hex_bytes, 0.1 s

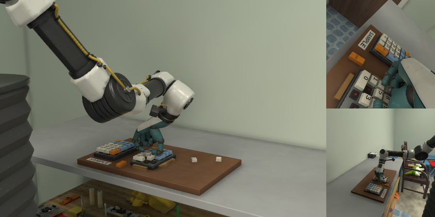R -48 440 1267, 0 100 0, -83 0 56, 16, tips 17 26 107, 17 71 107, 6 43 74, -10 40 65, -22 40 59. Base. Camera 485, 0 22 97, 100 1 0

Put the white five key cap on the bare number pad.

8017F97EC800800800D36800800800800800800800800800800800800800800800800800800
